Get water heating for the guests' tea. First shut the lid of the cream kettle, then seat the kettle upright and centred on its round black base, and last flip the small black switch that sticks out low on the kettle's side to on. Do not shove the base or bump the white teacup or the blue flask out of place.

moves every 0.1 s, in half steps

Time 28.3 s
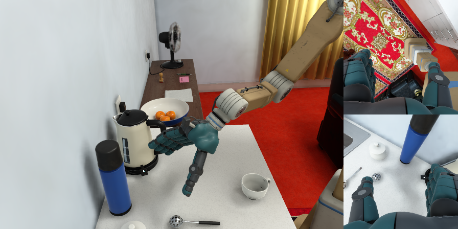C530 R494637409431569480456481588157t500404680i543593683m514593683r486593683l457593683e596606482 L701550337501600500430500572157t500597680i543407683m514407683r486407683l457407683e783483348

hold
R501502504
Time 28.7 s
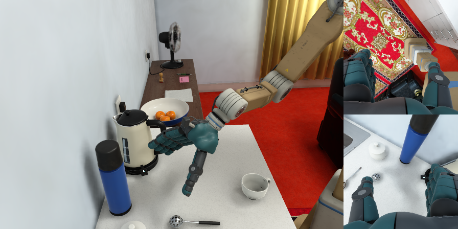C530 R494637409431569480456481588157t500404680i543593683m514593683r486593683l457593683e595606482 L701549337501600500430501572157t500597680i543407683m514407683r486407683l457407683e783483348

hold
hold
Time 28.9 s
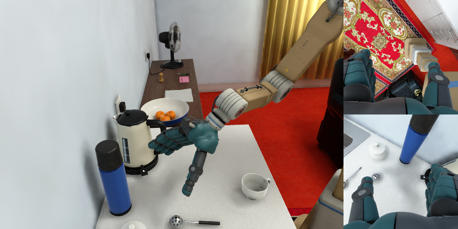C530 R494637409431569480456481588157t500404680i543593683m514593683r486593683l457593683e595606482 L701549337501600500430500572157t500597680i543407683m514407683r486407683l457407683e783483348

hold
hold
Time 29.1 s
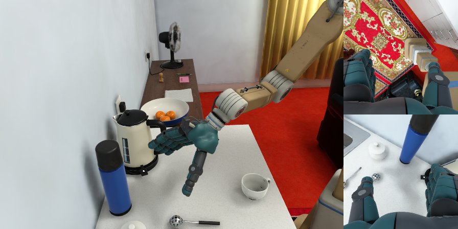C530 R494637409431569480456481588157t500404680i543593683m514593683r486593683l457593683e595606482 L701549337501600500430500572157t500597680i543407683m514407683r486407683l457407683e783483348

done
